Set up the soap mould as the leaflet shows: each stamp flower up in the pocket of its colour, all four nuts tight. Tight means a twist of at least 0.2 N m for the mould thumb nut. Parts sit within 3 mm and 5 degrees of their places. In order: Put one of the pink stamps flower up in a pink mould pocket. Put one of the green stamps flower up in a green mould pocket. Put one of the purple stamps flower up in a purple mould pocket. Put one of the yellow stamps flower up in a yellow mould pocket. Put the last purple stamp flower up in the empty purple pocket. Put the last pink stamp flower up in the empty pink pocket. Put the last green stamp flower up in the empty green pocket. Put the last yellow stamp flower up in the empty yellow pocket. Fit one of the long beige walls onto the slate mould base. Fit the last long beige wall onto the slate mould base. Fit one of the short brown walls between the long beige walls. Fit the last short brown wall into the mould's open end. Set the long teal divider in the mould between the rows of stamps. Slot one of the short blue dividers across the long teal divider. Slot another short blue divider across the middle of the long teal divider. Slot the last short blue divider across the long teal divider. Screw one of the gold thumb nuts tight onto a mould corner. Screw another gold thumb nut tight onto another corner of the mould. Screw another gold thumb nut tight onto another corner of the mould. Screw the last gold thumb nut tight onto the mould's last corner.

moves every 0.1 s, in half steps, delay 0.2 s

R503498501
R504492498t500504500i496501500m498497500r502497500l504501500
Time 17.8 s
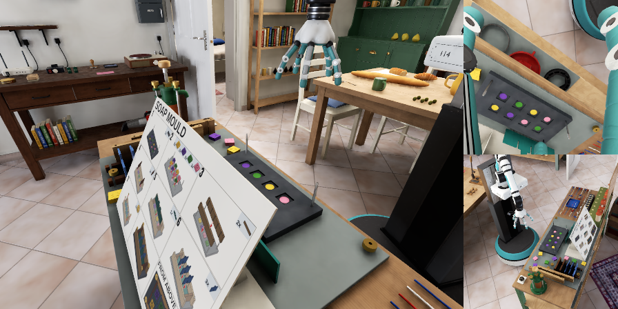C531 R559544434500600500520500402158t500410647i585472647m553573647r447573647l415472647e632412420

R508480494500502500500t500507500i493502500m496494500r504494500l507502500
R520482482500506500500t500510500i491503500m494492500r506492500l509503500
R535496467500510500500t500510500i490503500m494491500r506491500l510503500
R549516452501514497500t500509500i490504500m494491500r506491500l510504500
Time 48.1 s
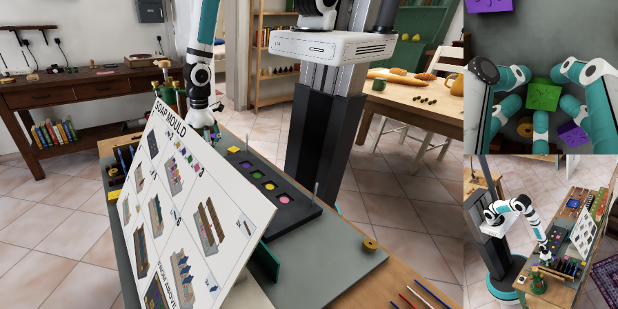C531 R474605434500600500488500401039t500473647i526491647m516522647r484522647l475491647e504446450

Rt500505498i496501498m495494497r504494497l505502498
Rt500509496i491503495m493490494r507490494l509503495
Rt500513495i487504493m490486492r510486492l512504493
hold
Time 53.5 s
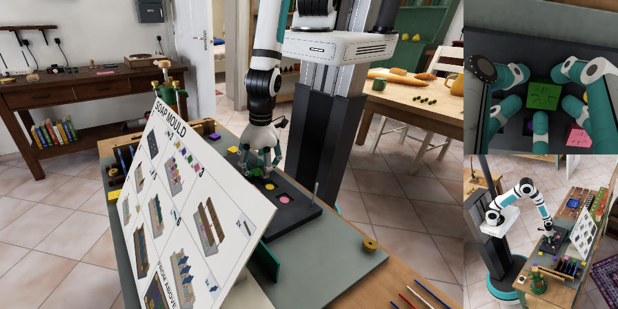C531 R519601392500600500472500404047t500469646i530490647m518525646r482525646l471490646e536442422

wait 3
R501480502t500499500i501500500m501502500r499502500l498499500
R501458502
R501432502
R497410503
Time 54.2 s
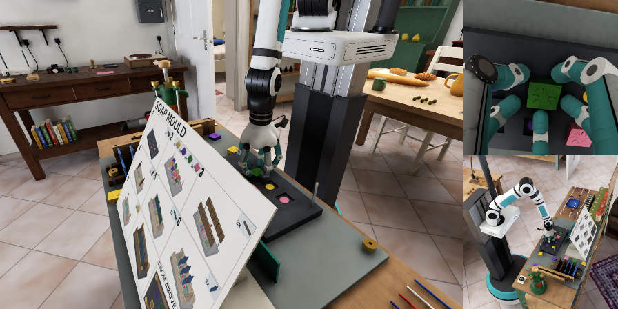C531 R519597392500600500472500404048t500468646i530490647m519526646r481526646l470490646e537439424

R488396508
R473396514500498500500
R452416524500496500500
R429442532500496500500
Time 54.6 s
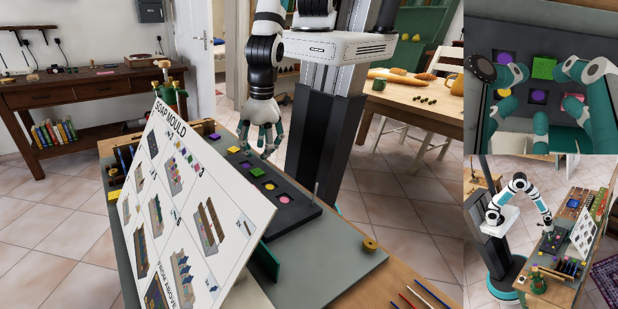C531 R517578393500600500473500404049t500468646i530490647m519527646r481526646l469490646e542424437

R404468541502494499500
R386490549502492499500
R379514552500492500500
R382534551501492502500
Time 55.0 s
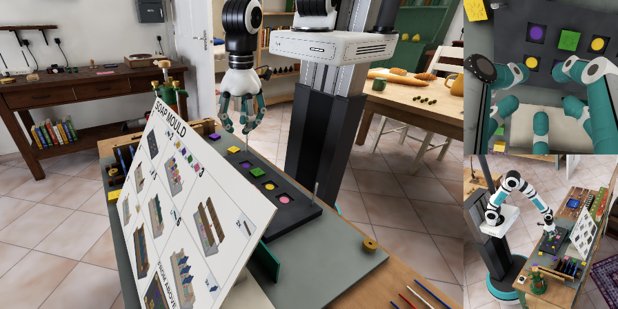C531 R496568402501600500478500403049t500468646i531490647m519527646r481527646l469490646e535421446

R400554545501492502500
R422568535
R452580524499498503500
R475584513499498503500
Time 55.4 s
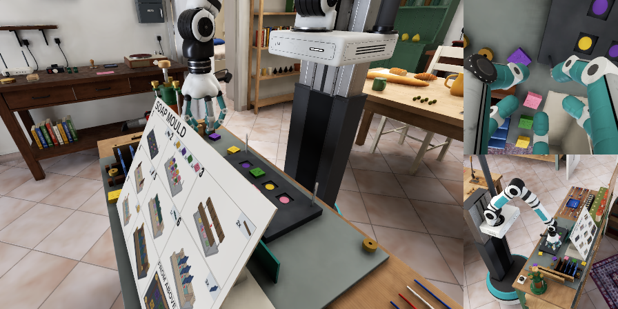C531 R476576410501600500483500402049t500468646i530490647m519527646r481527646l469490646e519432446

R492568506
R499546503
R501522502
R503508501
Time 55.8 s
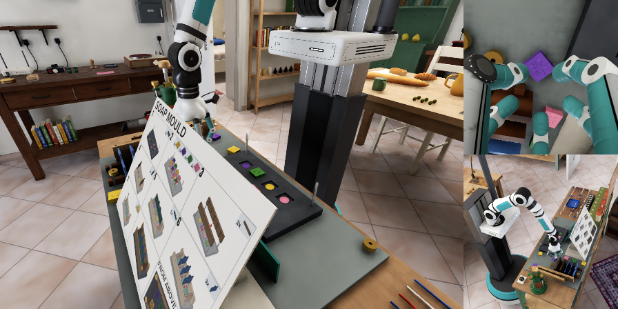C531 R470592412501600500484500401049t500468646i531490647m519527646r481527646l469490646e512442443

hold
hold
R502512504
R502526504
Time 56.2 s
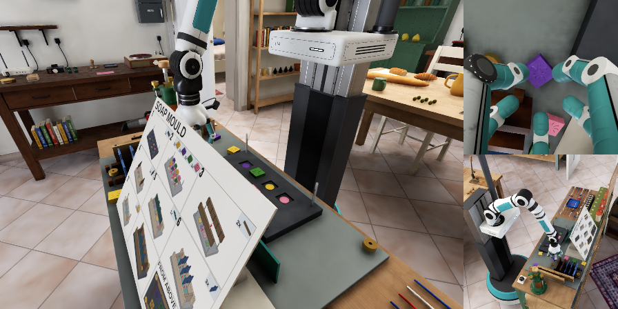C531 R471595412500600500483500401049t500468646i531490647m519527646r481527646l469490646e511443443

R501536502
R500538500
R501532502
R502520504
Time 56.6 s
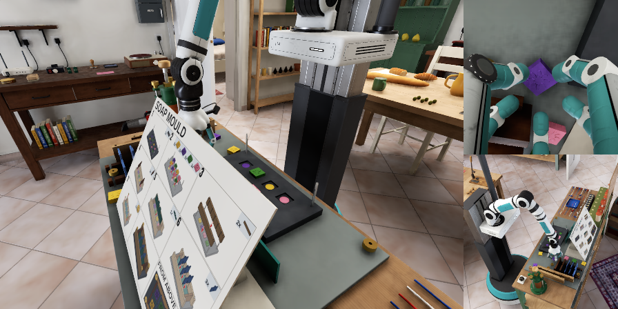C531 R471601412500600500483500401049t500468646i531490647m519527646r481527646l469490646e509449441

hold
R501500502
hold
hold
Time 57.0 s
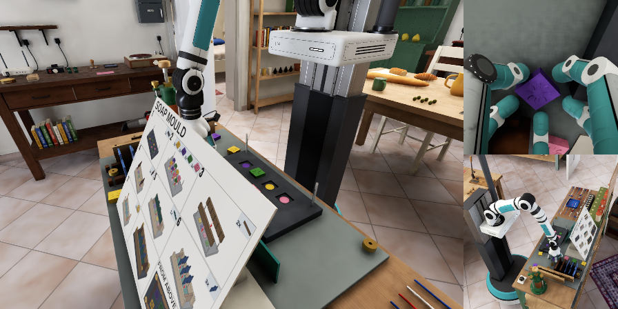C531 R471605412500600500483500401049t500468646i531490647m519527646r481527646l469490646e508451440

Rt500501500i498500500m499499500r500499500l501501500
Rt500505500i494501500m497496500r502496500l504502500
Rt500508500i491503500m495493500r505493500l507503500
Rt500511500m494491500r506491500l510503500
Rt500505500m497496500r504495500l509503500
Rt500499500m500499500r500501500l505501500
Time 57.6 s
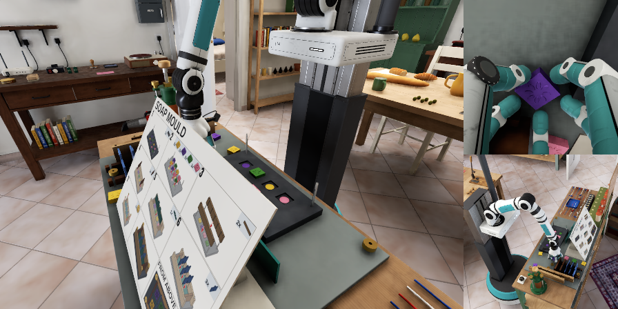C531 R471605412500600500483500401039t500473647i525492647m516522647r483523647l473491646e508451440

Rt500504498i494502498m497496498r503496498l503501498
Rt500508496i489503495m494491495r506491495l508502495
Rt500509496i489503494m493490495r507490495
Rm494491495r506490495l509503495
Ri490503495
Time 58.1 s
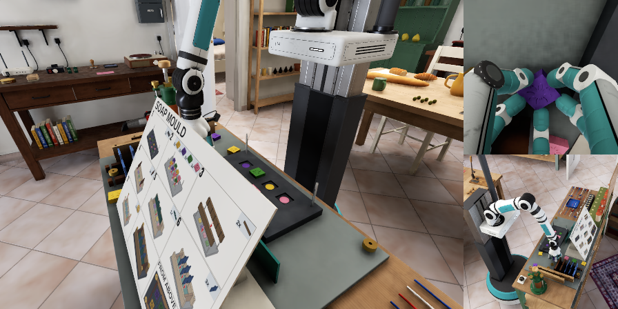C531 R471605412500600500483500401034t500475647i522493647m514520646r486521647l476493646e508451440

Rt500509496
Rm496490495l510503495
Ri489503495r505490495
hold
Rm495490495
Ri488503495r505489495l511503495
Rt500510496m495489495
Ri488503494
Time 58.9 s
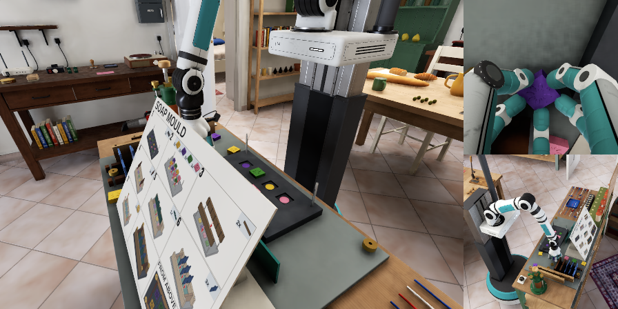C531 R471605412500600500483500401033t500475647i522493647m513520646r486520646l477493646e508451440

R499496503i487503494l512503495
R499484503t500511495m495488494
R501470502r505488494l512504494
R502454504i487503493
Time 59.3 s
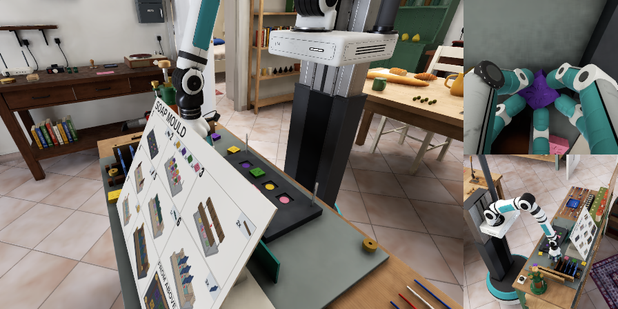C531 R471604412500600500483500401033t500475647i522493647m513520646r486520646l477492646e508450440

R502442504i486504493l513504494
R503426503
R507414501502498499500
R516406497500490500500
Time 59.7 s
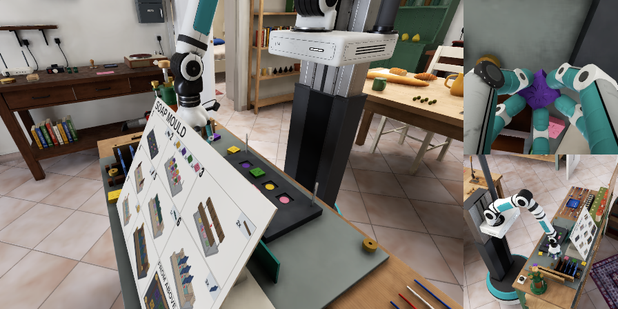C531 R471589412500600499484499401033t500475647i522493647m513520646r486520646l477492646e513441444

R531410495500482500500
R550428493500476500500
R568450489502470499500
R585474484501462497500
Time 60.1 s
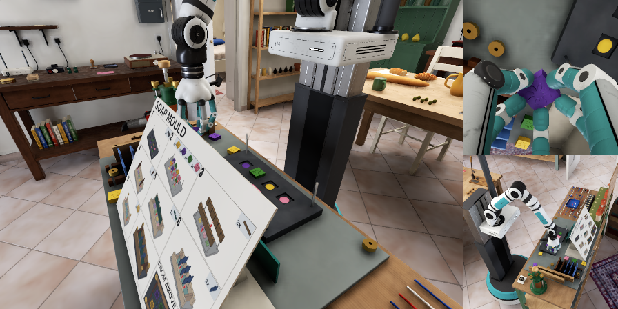C531 R480572411499600500499500400033t500475647i522493647m513520646r486520646l477492646e524427448

R597494481499456498500
R599516482500456500500i486503494m496488495r504488495
R596534485500458500500
R580550488499464498500
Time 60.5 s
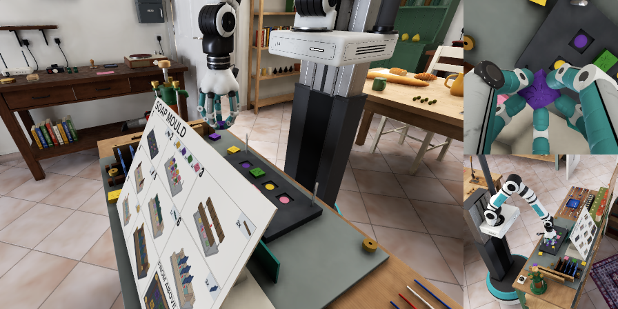C531 R500573406499600500530500405033t500475647i522493647m513520646r486520646l477492646e534422446

R559564491499472498500
R535572495499482498500
R517572499499492498500
R505558502
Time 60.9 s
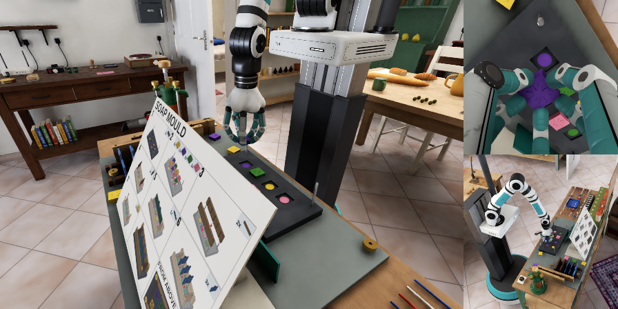C531 R511587404501600501547500412033t500475647i522493647m513519646r486520646l477492646e534429436

R502540504
R501518502
R501504502
Ri486503493m497488495r503488495
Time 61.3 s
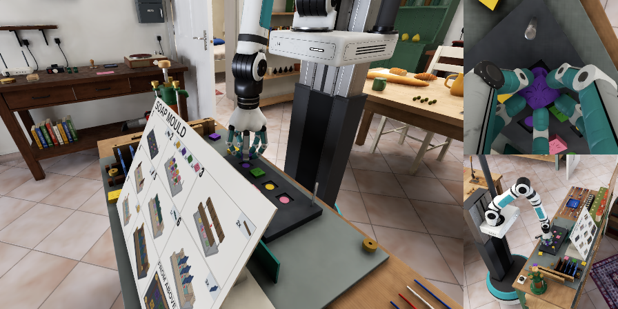C531 R512595404501600500547500412033t500475647i522493647m513519646r486520646l477492646e531436431

hold
hold
R499508503
R499518503
R499520503500498500500
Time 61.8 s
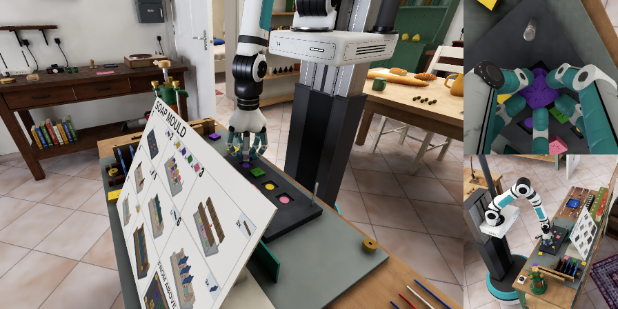C531 R512596404501600500547500412033t500475647i522493647m514519646r486520646l477492646e530436430

R501516502
R502512504
R502508504
R501504502
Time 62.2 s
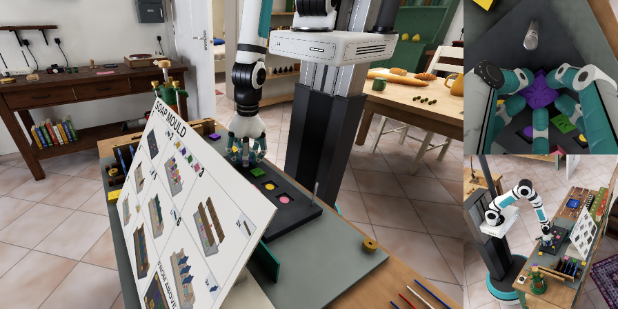C531 R512600404501600500548500412033t500475647i522493647m514519646r485520646l477492646e529440428

R501502502
hold
Rt500512494i485503492m498488495r503489495l514504493
hold
